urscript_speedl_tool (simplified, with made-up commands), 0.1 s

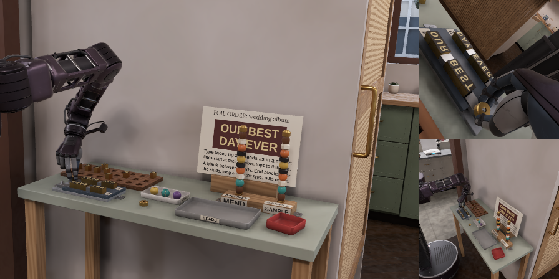R -385 430 1390, 0 100 0, -7 0 -100, 15, tips 14 25 104, 24 51 104, 9 54 105, -8 34 50, -18 33 45. Base. Camera 462, 1 21 98, 100 -5 0

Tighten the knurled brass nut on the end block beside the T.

speedl(in_tool([0.005, -0.002, 0.002, 0.00, -0.01, 0.58]), a=5)
rq_move(254)
set_thumb([-0.007, -0.040, 0.030])
set_index([0.003, 0.029, 0.012])
set_middle([0.003, 0.017, 0.011])
set_ring([0.001, 0.004, -0.012])
set_little([0.000, 0.000, 0.000])
set_base([0.000, 0.000, 0.00])
